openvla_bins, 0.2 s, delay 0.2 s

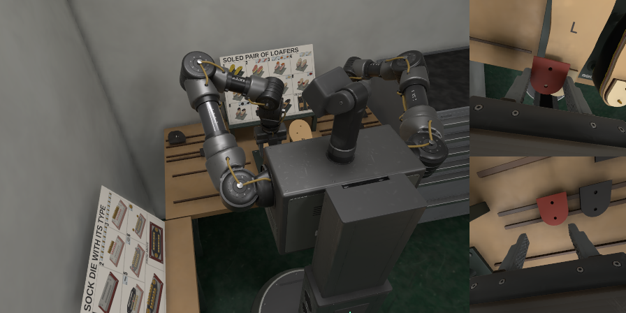R 508 -161 1529, 7 72 69, 98 -16 7, 66. L 133 -19 1243, 6 67 74, 98 -17 7, 53. Base. Camera 1057, -7 -71 -70

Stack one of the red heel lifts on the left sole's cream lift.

129 128 129 128 128 128 152 130 129 127 128 128 128 99 128 128 128
